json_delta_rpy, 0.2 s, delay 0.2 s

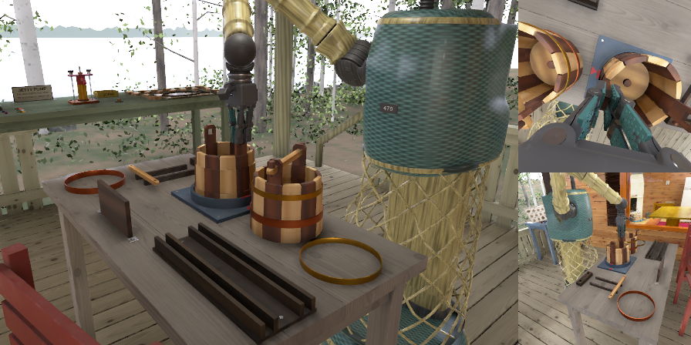R 615 -200 996, 0 0 -100, -4 -100 0, 9. Base. Camera 1326 687 1271, -63 -71 -32, -75 66 1

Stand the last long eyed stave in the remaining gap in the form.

{"arm": {"grip": 0.21}}
